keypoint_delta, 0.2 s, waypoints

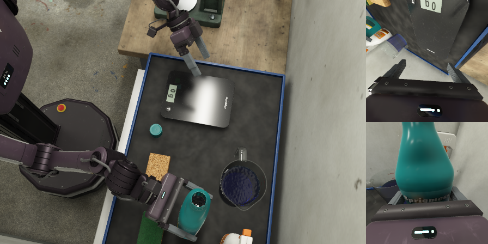R 44 856 58, 87 27 -41, -39 -13 -91, 96. L 57 888 497, 48 64 -60, 27 54 80, 110. Camera 1016, 0 94 33, 100 0 0

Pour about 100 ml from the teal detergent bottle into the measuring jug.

R494510496496491522524509531 L500498500499502502500503500
